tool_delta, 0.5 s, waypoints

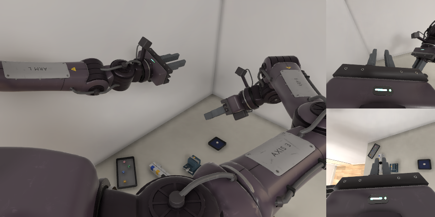R 141 522 679, -77 60 22, 55 44 71, 9. L 41 363 758, 77 10 63, 57 31 -76, 22. Camera 763, -1 59 81, 100 2 0

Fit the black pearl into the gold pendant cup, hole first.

R456516552472452460491 L500500500
